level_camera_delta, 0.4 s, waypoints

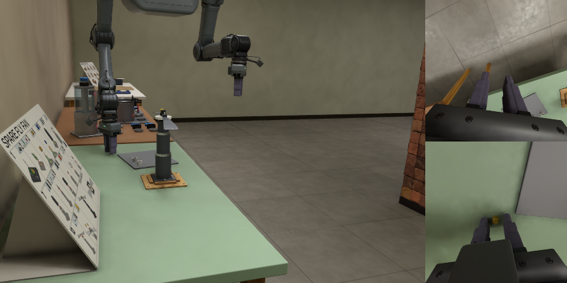R -427 418 1551, 0 100 0, 74 0 -67, 28. L 116 164 1632, 0 100 1, -25 0 -97, 27. Base. Camera 438, 1 23 97, 100 -3 0

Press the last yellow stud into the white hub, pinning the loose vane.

R500505500 L500500500 B500500500
